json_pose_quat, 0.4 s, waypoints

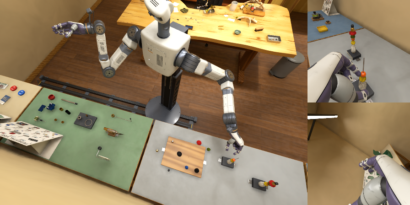R 451 -447 623, 99 3 11, 2 -100 2, 96, tips 15 -12 123, 21 106 124, 4 106 125, -13 107 122, -28 104 102. L 270 724 149, 60 11 -80, 9 -99 -7, 20, tips 15 -23 124, 15 -71 126, 6 -44 74, -10 -40 66, -21 -39 59. Base. Camera 735 475 1186, -38 -32 -87, -61 79 -2
{"right": {"position": [0.451, -0.447, 0.623], "rotation": [0.003, -0.669, -0.015, -0.743], "gripper": 0.096, "thumb": [0.015, -0.012, 0.123], "index": [0.021, 0.106, 0.124], "middle": [0.004, 0.106, 0.125], "ring": [-0.013, 0.107, 0.122], "little": [-0.028, 0.104, 0.102]}, "left": {"position": [0.270, 0.724, 0.149], "rotation": [0.046, -0.947, -0.032, -0.316], "gripper": 0.020, "thumb": [0.015, -0.023, 0.124], "index": [0.015, -0.071, 0.126], "middle": [0.006, -0.044, 0.074], "ring": [-0.010, -0.040, 0.066], "little": [-0.021, -0.039, 0.059]}, "base": [0.000, 0.000, 0.000]}

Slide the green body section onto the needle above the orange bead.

{"left": {"position": [0.255, 0.690, 0.103], "rotation": [-0.029, -0.940, 0.187, -0.285], "thumb": [0.015, -0.022, 0.124], "middle": [0.006, -0.044, 0.073], "ring": [-0.010, -0.041, 0.065]}}
